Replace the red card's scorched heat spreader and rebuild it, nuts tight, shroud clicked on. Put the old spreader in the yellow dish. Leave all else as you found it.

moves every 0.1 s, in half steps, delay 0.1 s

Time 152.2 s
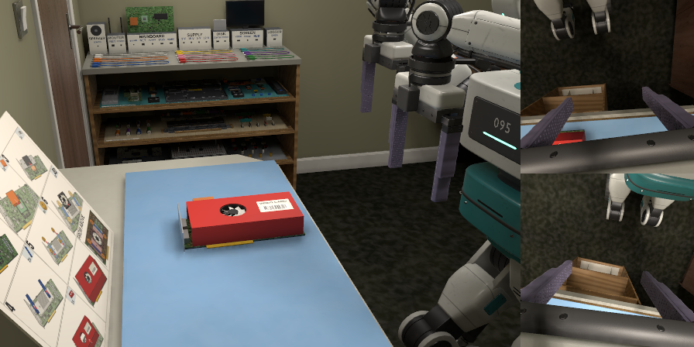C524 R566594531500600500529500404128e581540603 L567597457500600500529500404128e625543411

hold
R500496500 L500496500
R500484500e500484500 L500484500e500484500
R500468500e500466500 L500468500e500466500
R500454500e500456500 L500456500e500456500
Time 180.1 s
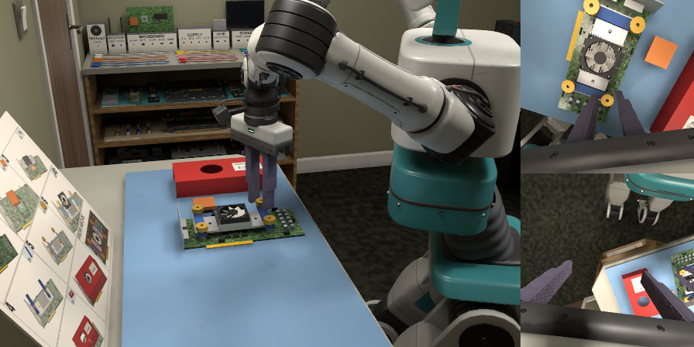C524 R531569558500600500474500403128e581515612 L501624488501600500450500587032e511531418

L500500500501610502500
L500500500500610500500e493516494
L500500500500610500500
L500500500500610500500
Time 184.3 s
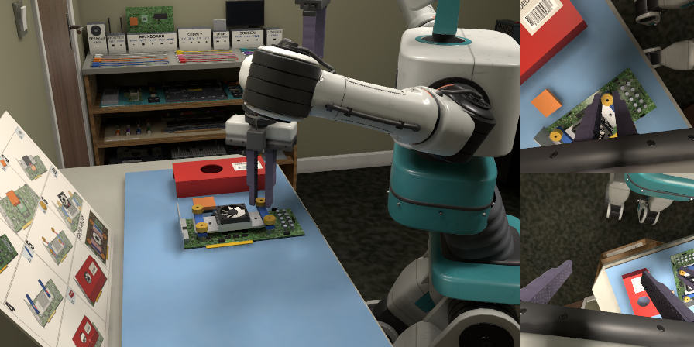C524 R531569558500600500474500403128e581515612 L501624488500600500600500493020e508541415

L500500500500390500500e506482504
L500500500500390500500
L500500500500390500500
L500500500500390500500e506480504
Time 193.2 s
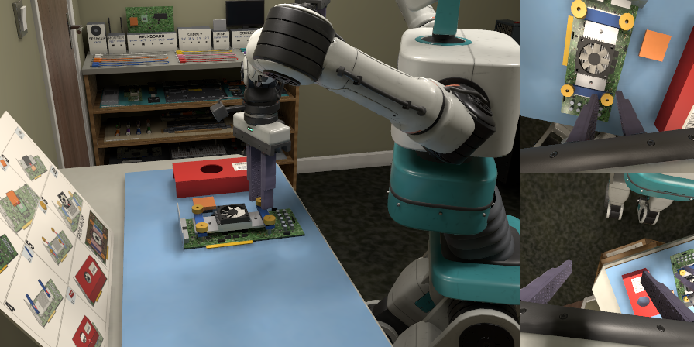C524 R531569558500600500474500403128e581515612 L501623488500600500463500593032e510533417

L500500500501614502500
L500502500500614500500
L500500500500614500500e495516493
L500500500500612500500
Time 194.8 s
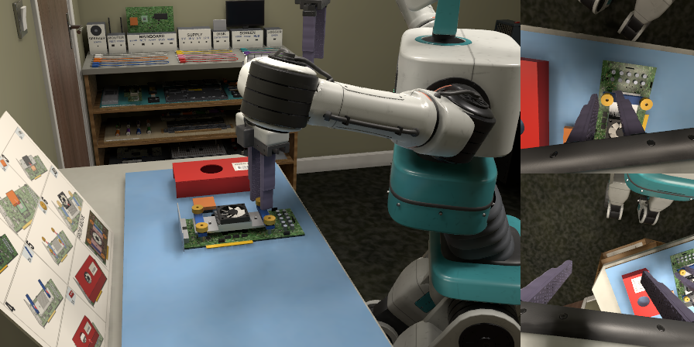C524 R531569558500600500474500403128e581515612 L501624488500600500548500412021e507546414

hold
hold
hold
L500500500500452500500
L500500500500404500500e504484500
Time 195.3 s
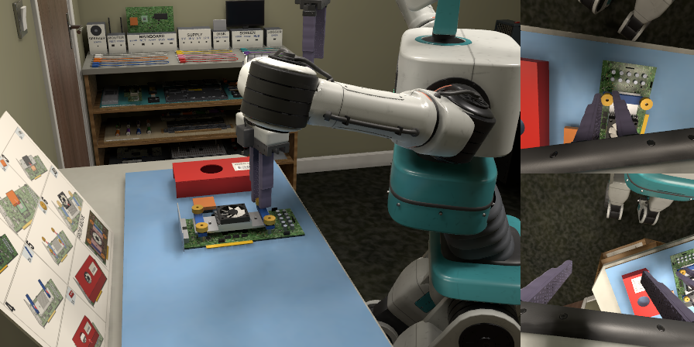C524 R531569558500600500474500403128e581515612 L501624488500600500561500420020e507545414

L500500500500388500500
L500500500500388500500
L500500500500388500500e505484502
L500500500500388500500
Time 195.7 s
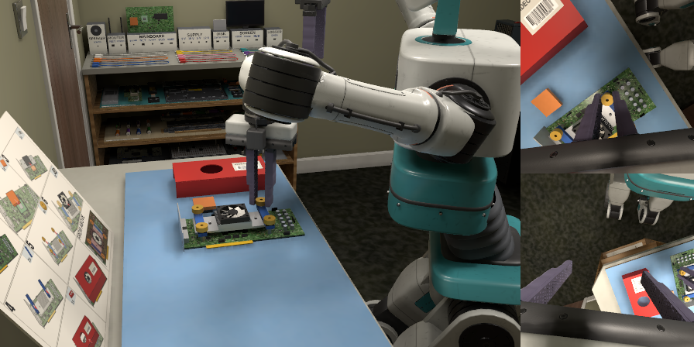C524 R531569558500600500474500403128e581515612 L501624488500600500600500494020e508542415

L500500500500388500500
L500500500500388500500e505482502
L500500500500388500500
L500500500500388500500
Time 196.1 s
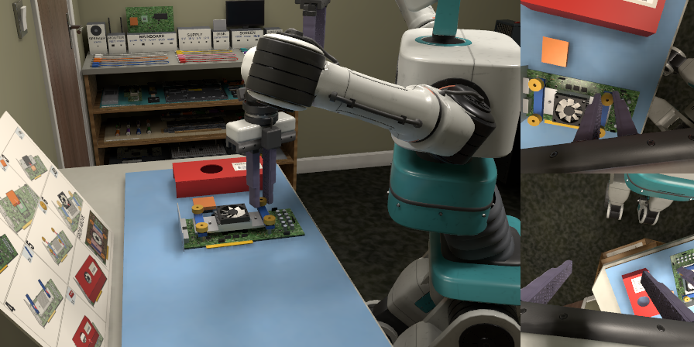C524 R531569558500600500474500403128e581515612 L501623488500600500570500571020e509538416

L500498500500388500500e507478506
L500498500500388500500
L500498500500388500500
L500498500500388500500e509476507
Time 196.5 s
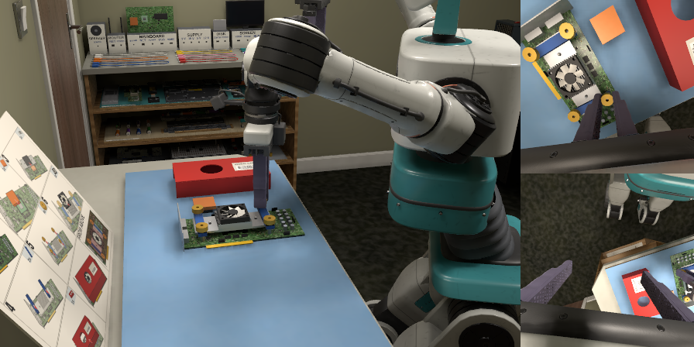C524 R531569558500600500474500403128e581515612 L501623488500600500492500600020e510534417

L500498500500388500500
L500498500500388500500
L500496500500388500500
L500496500500396500500e513472512
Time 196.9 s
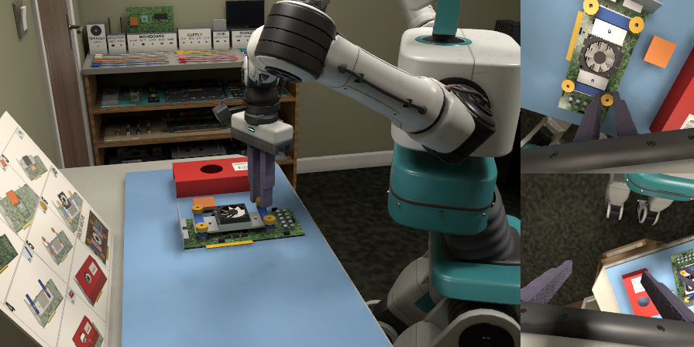C524 R531569558500600500474500403128e581515612 L501623488500600500419500559020e512529419

L500498500500436500500
L500496500
L500492500
L500490500500500500500
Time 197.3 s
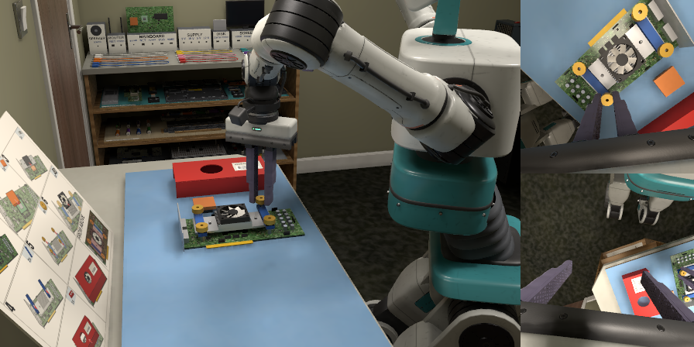C524 R531569558500600500474500403128e581515612 L501622488500600500406500534020e513526420

hold
L500498500
hold
hold
L500492500
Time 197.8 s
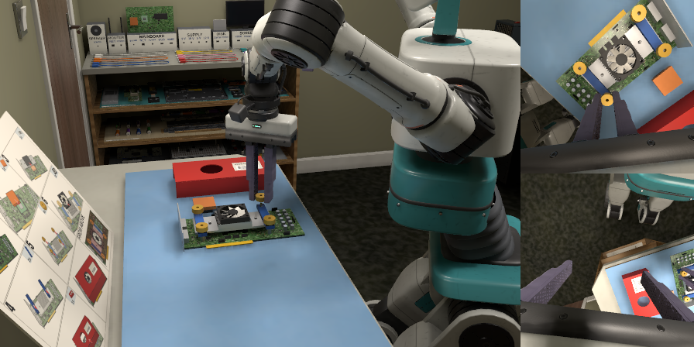C524 R531569558500600500474500403128e581515612 L501621488500600500406500534020e514526419

L500484500500502500500
L499478503500516500500
L497478510500534500500
L496486517500558500500
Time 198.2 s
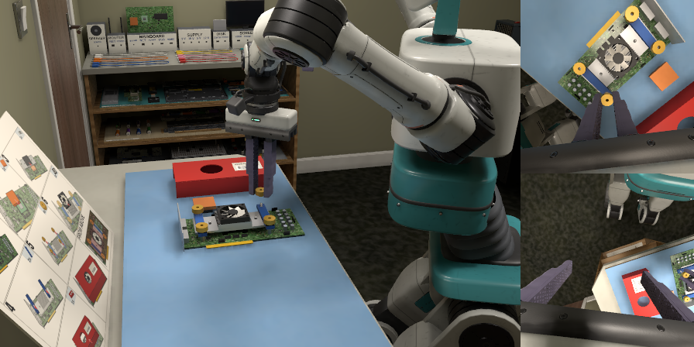C524 R531569558500600500474500403128e581515612 L500617489500600500411500546020e514526419

L494496524500580500500
L491500527500594500500
L490500530500600500500
L492500529500604500500e483518523
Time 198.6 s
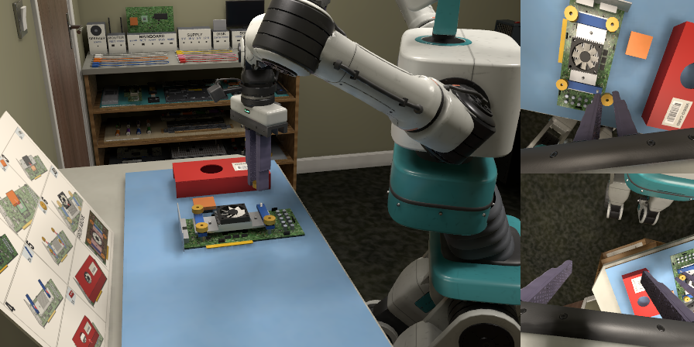C524 R531569558500600500474500403128e581515612 L499616495500600500460500592020e510530423

L492502529501606502500e485516523
L491500531503606501500e484520521
L492500529500604500500
L493500526500598500500
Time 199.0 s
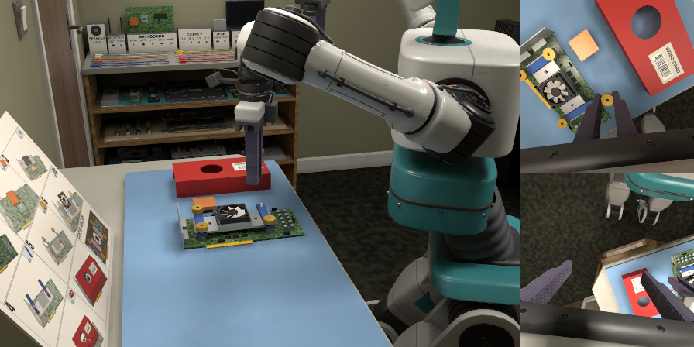C524 R531569558500600500474500403128e581515612 L497616501500600500539500592020e506535428

L492502524500588500500
L494510519502568499500
L497522514503544501500
L498538507501522502500
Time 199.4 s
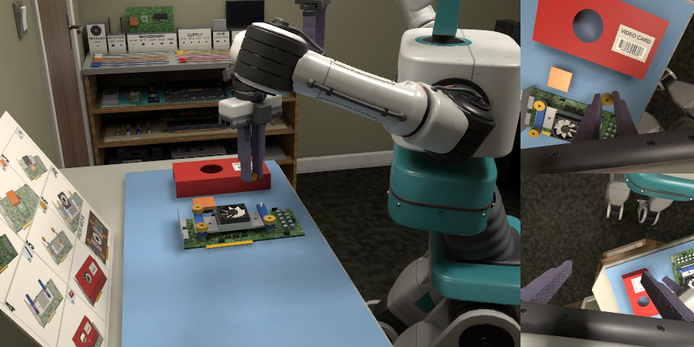C524 R531569558500600500474500403128e581515612 L495619506500600500580500560020e503539432

L500550500
L500546500
L500536500e495510504
L500524500e498504505
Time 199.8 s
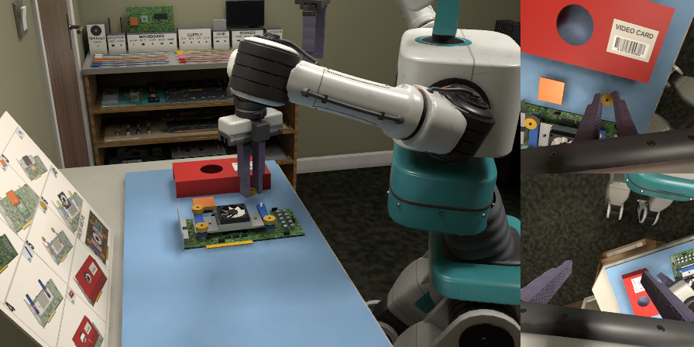C524 R531569558500600500474500403128e581515612 L495628506500600500581500558020e502543433

L500516500
L500510500
hold
hold
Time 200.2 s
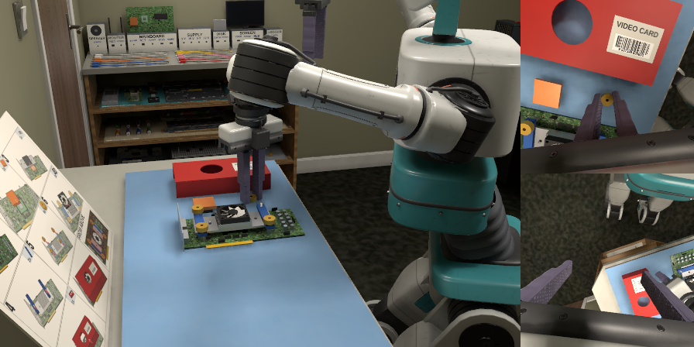C524 R531569558500600500474500403128e581515612 L495631506500600500581500558020e501544433

L500502500499502498512
hold
L500502500500500500500
hold
hold
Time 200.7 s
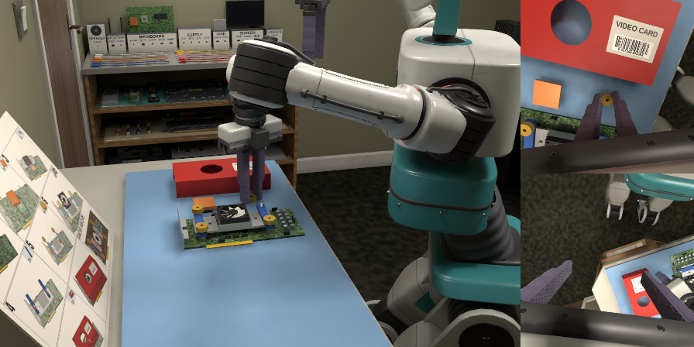C524 R531569558500600500474500403128e581515612 L495631506500600500582500557029e501544433

hold
L500492500
L500480500
L500462500
